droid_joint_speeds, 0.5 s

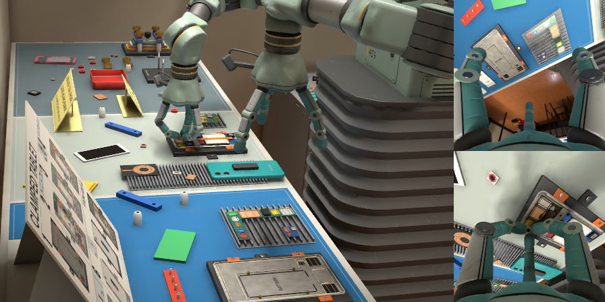R joints 86 39 -100 103 -125 94 36, 486 -185 34, 0 0 -100, -100 -2 0, 10, tips 0 -13 133, 11 7 133, -11 6 133. L joints 114 55 -102 120 -110 110 -61, 409 262 221, 0 0 -100, 0 -100 0, 142, tips 0 82 147, 71 -41 147, -71 -41 147. Torso joints 356. Base. Camera 786 1410 696, -23 -89 -39, -97 22 6

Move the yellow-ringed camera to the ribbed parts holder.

[0.02, 0.00, 0.00, 0.00, 0.01, 0.01, -0.03, 1.00, 0.000, 0.000, 0.000, 0.000, 0.000, 0.000, 0.000, 0.000, 0.000, 0.00, 0.00, 0.00, 0.00, 0.00, 0.00, 0.00, 0.00, 0.000, 0.000, 0.000, 0.000, 0.000, 0.000, 0.000, 0.000, 0.000, 0.000, 0.000, 0.000, 0.000]
